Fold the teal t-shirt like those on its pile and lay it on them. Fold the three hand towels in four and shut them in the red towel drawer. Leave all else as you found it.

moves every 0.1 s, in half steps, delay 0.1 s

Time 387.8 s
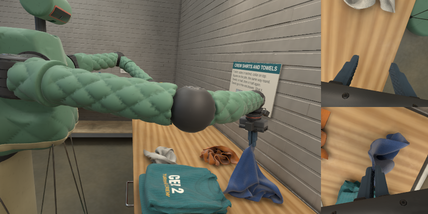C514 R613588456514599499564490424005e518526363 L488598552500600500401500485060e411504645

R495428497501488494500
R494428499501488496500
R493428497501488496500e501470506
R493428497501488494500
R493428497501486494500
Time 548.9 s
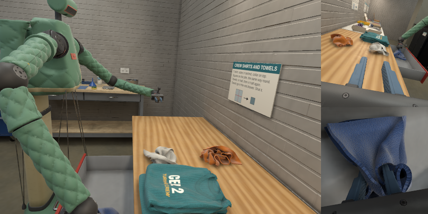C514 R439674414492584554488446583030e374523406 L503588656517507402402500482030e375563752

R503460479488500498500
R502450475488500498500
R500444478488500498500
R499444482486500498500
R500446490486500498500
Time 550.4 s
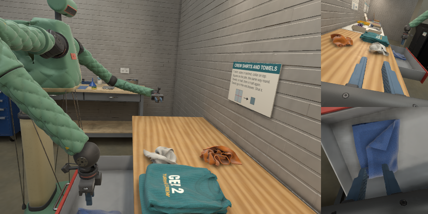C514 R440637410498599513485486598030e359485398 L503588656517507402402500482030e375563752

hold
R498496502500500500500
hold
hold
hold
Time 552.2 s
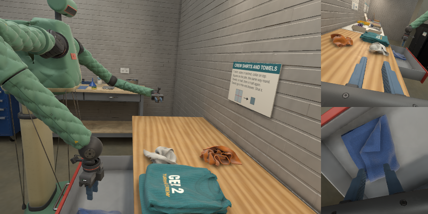C514 R439641420500600506517494598033e360488398 L503588656517507402402500482030e375563752

R496532523494538501500
R497532519496538501500
R496532515496538501500
R496532513496538501500
R497532507496536501505
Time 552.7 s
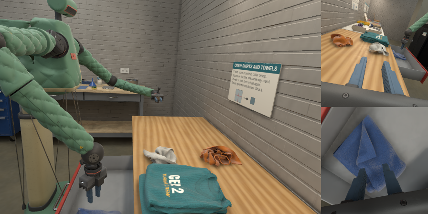C514 R438650425500600502550498587032e364496399 L503588656517507402402500482030e375563752

R499532504498528500500
R498532502498518500500
R498532502498512498497
R498532502500510498500
R498532500500510500500
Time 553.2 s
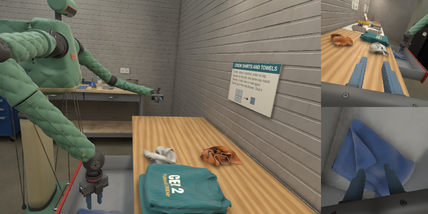C514 R438660426500600500568500574034e367503400 L503588656517507402402500482030e375563752

R498532500500510500500
R498534502500510500500e520534509
R498532500500510500500
R501530504500510498500
R496530501498510500500
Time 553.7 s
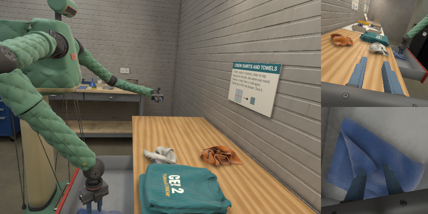C514 R439669426500600501574500567034e370510402 L503588656517507402402500482030e375564752

R496518501
hold
hold
hold
hold
hold
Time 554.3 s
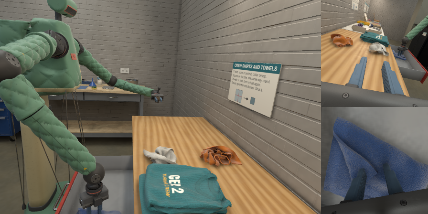C514 R438674426499600500577500564034e371514403 L503588656517507402402500482030e375564752

hold
R500498500
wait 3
R496496499500500498490
R491494495500500498490
R489494496500500500490
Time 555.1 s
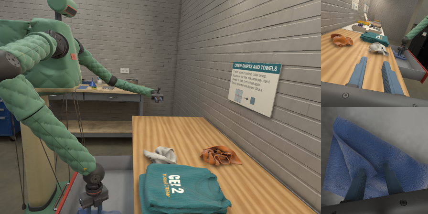C514 R438674425500600500577500564025e371514403 L503588656517507402402500482030e375564752

R491496497500500500490
R493498497
R495496497
R496496499500500500497
hold
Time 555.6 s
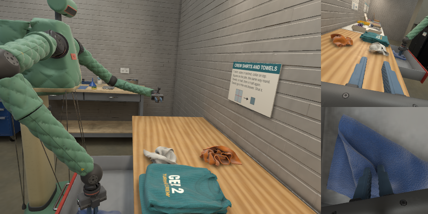C514 R437674424500600500577500564011e370513402 L503588656517507402402500482030e375564752

R498496502
R498496502500500500496
hold
R498496500500500500504
R498496500500500500495
hold
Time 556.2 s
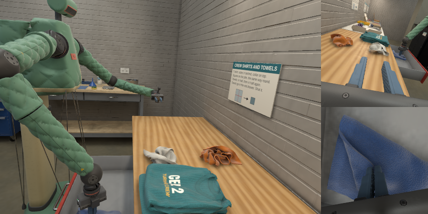C514 R436674424500600500577500564004e370513402 L503588656517507402402500482030e375564752

hold
hold
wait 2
R494488499
R491482495
R489478494
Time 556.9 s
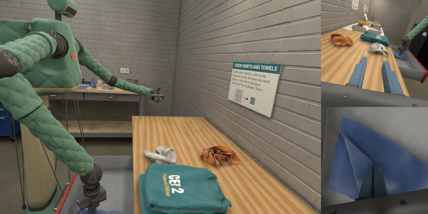C514 R436673424500600500577500564001e370512402 L503588656517507402402500482030e375564752

R489478494
R489476494
R491480495
R493486497
hold
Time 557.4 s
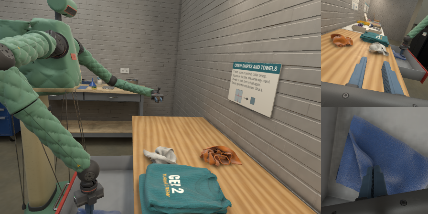C514 R434668422500600500577500564001e368507401 L503588656517507402402500482030e375564752

hold
hold
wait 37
R489484494
R479472485
R474472480
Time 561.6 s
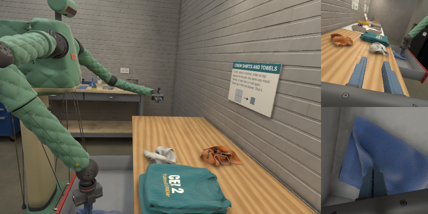C514 R433666421500600500577500564001e367506401 L503588656517507402402500482030e375564752

R473482482
R472492478
R472500474
R471508472
R473512472
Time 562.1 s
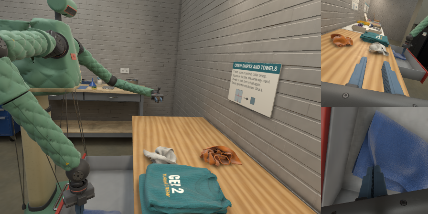C514 R426664415500600500577500564001e364500399 L503588656518507402402500482030e375564752

R474514474
R474516474
R478520475
R482522479
R488514488
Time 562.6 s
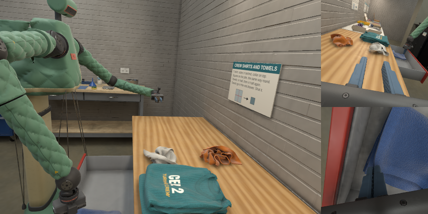C514 R420670408500600501577500564001e364501399 L503588656518507402402500482030e375564752

hold
hold
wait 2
R498496500500500500515
hold
hold
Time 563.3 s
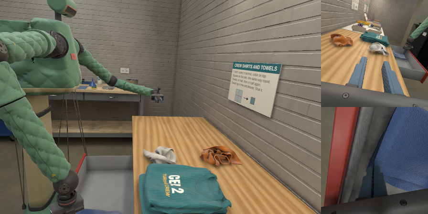C514 R419671406500600500577500564001e364502400 L503588656517507402402500482030e375564752

hold
hold
R498496502
hold
R496488501
R495480497
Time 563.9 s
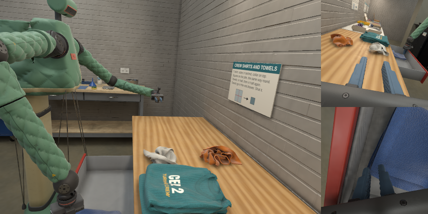C514 R419671406500600501577500564016e364502400 L503588656517507402402500482030e375564752

R493468495
R493460497
R496454499500490498500
R499454506500478500500
R504450510500472500500
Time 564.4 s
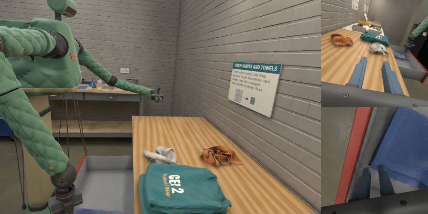C514 R418663405500600500574500567016e362495399 L503588656517507402402500482030e375564752

R509446517500472500500
R511440518500472500500
R514436524500472500500
R517432530500472500500
R520428535500474500500
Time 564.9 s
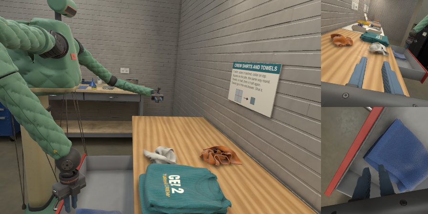C514 R421648410500600500554500584016e358485398 L503588656517507402402500482030e375564752

R524422539500474500500
R524424539500474500500
R516450524500484500500
R504480510500494500500
R498496502
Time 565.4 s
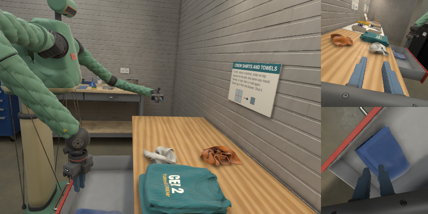C514 R427632418500600500537500593016e355475398 L503588656517507402402500482030e375564752

hold
R504500499500498498504
R528512498499490496500
R554528495499482492508
R565538492498478490500
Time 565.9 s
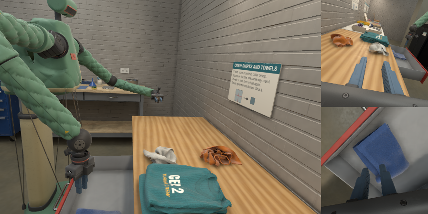C514 R431634417502600500532500595024e356476398 L502588656518507402402500482030e375564752

R564540492498476490504
R560538492498476490500
R556536493498476490504
R550536494498476490500
R546538495498476490504
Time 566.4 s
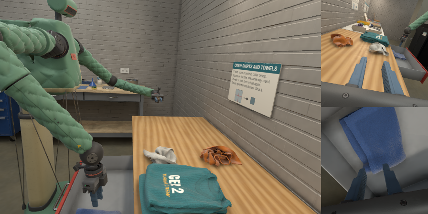C514 R447646415510599500511498599032e362491399 L503588656517507402402500482030e375564752

R538538496498478488500
R534538497498478488504
R526538498498476490500
R520538501498478490500
R514540502499486492500
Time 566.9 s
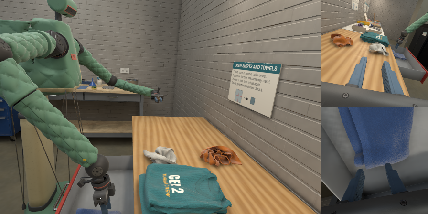C514 R457657413518598503490499599040e367503400 L503588656518507402402500482030e375564752

R510546500
R506548501e525550514
R504550501e527552516
R506546501e525550516
R502544502
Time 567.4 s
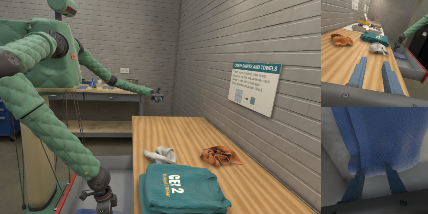C514 R460670413521598503486500599040e371513403 L503588656517507402402500482030e375563752

R502530502
R500518502
R498508500
hold
hold
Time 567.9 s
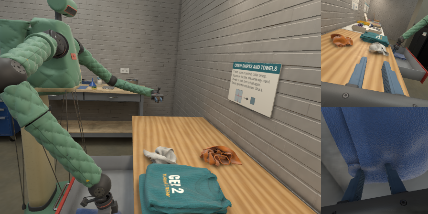C514 R460676413521598503486500599040e374520405 L502588656517507402402500482030e375563752

R498502502
hold
hold
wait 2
R492476501
R488452502
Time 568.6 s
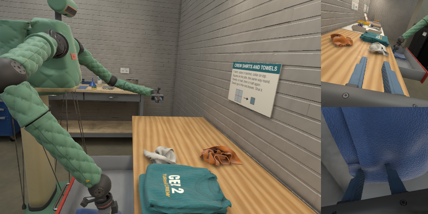C514 R460676413521598503486500599040e374520405 L503588656517507402402500482030e375563752

R488438500
R488434502
R490432504
R495432505500498500500
R497432509500496500500
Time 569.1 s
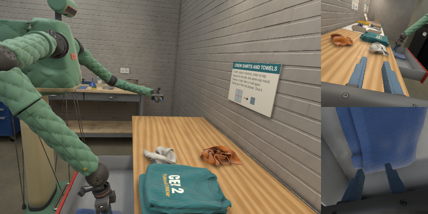C514 R458662413521598503486500599040e369508401 L503588656517507402402500482030e375563752

R496428511498492500500
R495428517498490500500
R496426523498490500500
R495424529498492500500
R493426533500492500500
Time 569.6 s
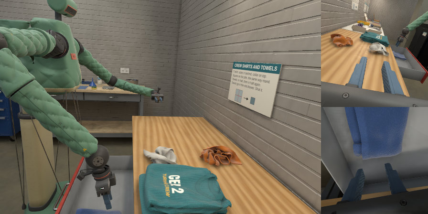C514 R457644417520598503479502598040e364495399 L503588656517507402402500482030e375563752

R492424536500490500500
R494428535498490500500
R496450525
R498480511
hold
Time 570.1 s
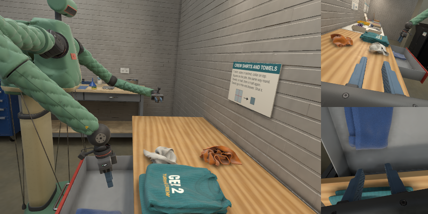C514 R456627425520598503472503596040e359483398 L503588656517507402402500482030e375563752

R498498500
R499492504500498498500
R502470524497490496500
R506444548497482494500
R510432559495480493500
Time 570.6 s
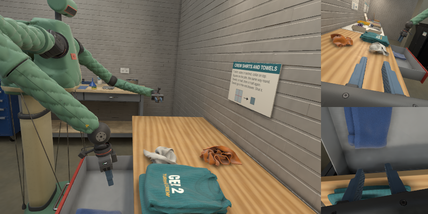C514 R457626426521598503469504595040e358482398 L503588656517507402402500482030e375563752

R514432561495478493500
R518436560495478495500e496502499
R519442558495478495500e498508498
R522448559495478493500e504514499
R521458555495478493500
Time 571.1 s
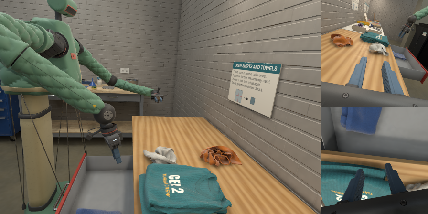C514 R461609441526597503452510587040e355478398 L503588656517507402402500482030e375563752

R525466557497476492500
R525478555495478493500
R529488554493480493500
R531494554492480491503
R533496551492482491500
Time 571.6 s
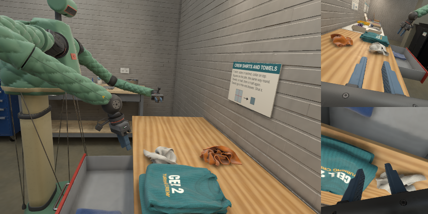C514 R468602456531595504436518575040e358482398 L503588656517507402402500482030e375563752

R535496551491482491500
R537496551491482491496
R539496554490480489495
R543496554490482489500
R545496554490482489500
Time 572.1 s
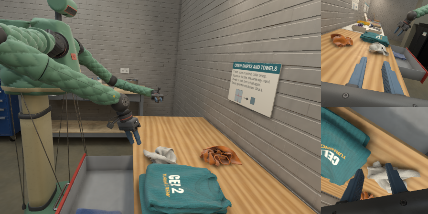C514 R478602469538592503426528562038e366494399 L503588656517507402402500482030e375563752

R547498551491482491500
R549498553491480491500
R553498552491480491500
R555496554490480489500
R555498552492482489500
